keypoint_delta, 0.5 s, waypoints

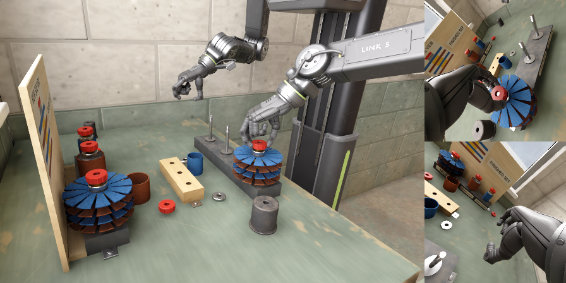R -70 206 796, -16 98 -8, -88 -18 -43, 26, tips 13 13 90, 13 66 91, 5 37 62, -8 34 55, -18 33 50. L 117 237 564, 1 100 -1, 99 -1 -11, 27, tips 13 -18 104, 20 -58 105, 5 -57 105, -8 -34 52, -17 -33 47. Base. Camera 358, 1 39 92, 100 -4 0

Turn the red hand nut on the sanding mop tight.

R499500499505501503497500499i500500500m500500500r500500500l501499499 L500500499464500476535499526t501482496i499508498m499509497r500500497l500499497 B500500500
